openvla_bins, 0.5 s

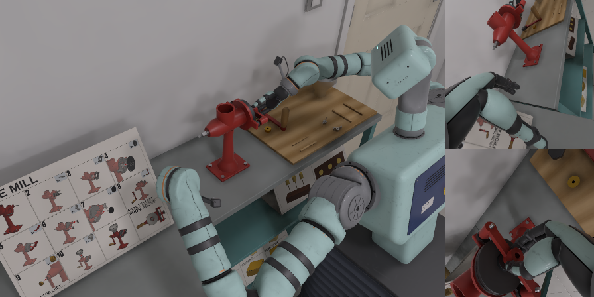R 97 -123 1294, -81 41 -43, -13 59 80, 16, tips 13 24 104, 20 53 105, 5 52 105. L -77 142 1036, 0 74 67, -1 67 -74, 81, tips 13 10 103, 18 -89 104, 3 -89 105. Base. Camera 1779, 0 -75 -67

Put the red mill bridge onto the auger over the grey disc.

124 130 126 128 128 128 27 126 112 133 129 136 131 128 134 131 128 128 128 128 128 128 255 128 128 128 128 128 128 128 128 128 128 128 128
